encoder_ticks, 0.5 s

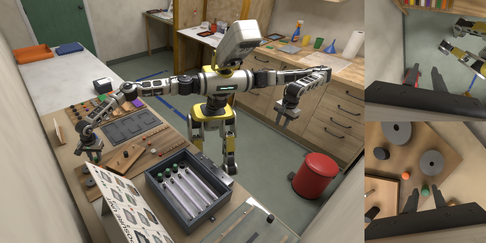R joints 88 92 -106 50 -79 76 -31, 252 -727 41, 0 0 -100, -20 -98 0, 34. L joints 121 64 -104 129 -71 92 -5, 323 231 203, 0 -1 -100, -93 -37 0, 32. Torso joints 385. Base. Camera 1036 -410 888, -76 14 -64, 17 99 1
3049,3092,847,2620,1155,2918,1690,34,3429,2777,864,3515,1245,3100,1994,32,385,0,0,2048

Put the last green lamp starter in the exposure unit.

3040,3090,839,2617,1168,2904,1681,21,3429,2777,863,3515,1245,3100,1994,32,385,0,0,2048
